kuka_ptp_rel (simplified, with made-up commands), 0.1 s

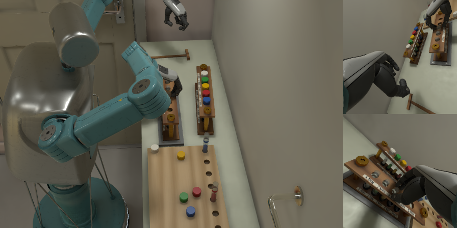R joints 132 2 -96 111 78 -87 110, 443 65 122, 4 1 -100, 100 -1 4, 22, tips 15 29 124, 21 66 126, 4 65 125. L joints 142 75 -101 100 113 -78 -13, 498 355 210, 0 0 -100, -76 65 0, 19, tips 17 -23 106, 17 -71 107, 6 -43 75. Torso joints 191. Base. Camera 367 -965 1066, 6 70 -72, 100 -8 0

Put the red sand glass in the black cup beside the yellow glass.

R: PTP_REL {A1 1.07, A2 1.04, A3 1.45, A4 -0.31, A5 1.46, A6 -0.75, A7 -1.63}
R: GRIP(23.6)
R: SET_thumb({thumb_x -0.1, thumb_y -1.7, thumb_z 1.0})
R: SET_index({index_x 0.1, index_y 1.1, index_z 0.0})
R: SET_middle({middle_x 0.0, middle_y 1.3, middle_z 0.5})
L: PTP_REL {A1 0.04, A2 0.00, A3 0.01, A4 0.07, A5 -0.02, A6 -0.02, A7 0.08}
L: GRIP(18.6)
